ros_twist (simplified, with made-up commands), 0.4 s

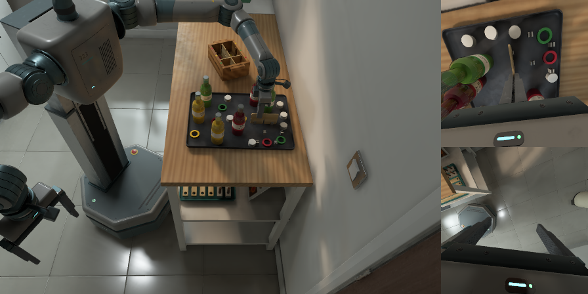R 415 -552 1150, 0 0 -100, 0 -100 0, 128. L 678 304 926, 0 0 -100, 44 -90 0, 3. Base. Camera 904 -629 1941, -24 54 -80, 89 45 4

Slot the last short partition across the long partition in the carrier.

right_twist: {linear: {x: 0.000, y: 0.000, z: 0.000}, angular: {x: 0.00, y: 0.00, z: 0.00}}
right_gripper: {position: 0.128}
left_twist: {linear: {x: -0.002, y: 0.002, z: 0.183}, angular: {x: 0.00, y: 0.00, z: 0.00}}
left_gripper: {position: 0.000}
cmd_vel: {linear: {x: 0.000, y: 0.000}, angular: {z: 0.000}}
